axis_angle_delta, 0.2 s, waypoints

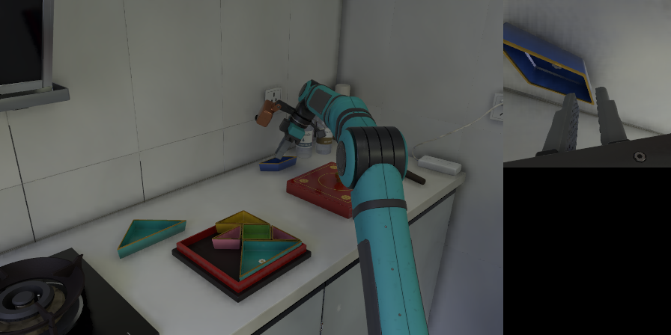R 1015 -227 68, 25 40 -88, -92 40 -7, 20. Camera -181 382 587, 85 -36 -39, -39 -92 0

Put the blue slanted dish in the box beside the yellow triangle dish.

position: 0.0 0.1 -0.2; rotation: -0.01 -0.98 -0.20 0.1
